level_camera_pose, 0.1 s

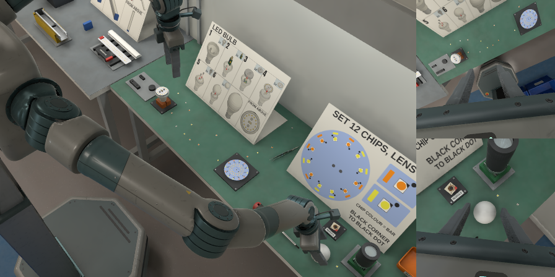R 361 1232 504, 44 89 -6, -14 0 -99, 74. L -112 924 999, 0 100 1, 38 1 -93, 56. Base. Camera 1277, 0 79 61, 100 0 0
R590808376544589494486500401074 L472731500500600501538501407056 B500500500

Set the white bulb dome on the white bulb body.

R590813376545589494486500401074
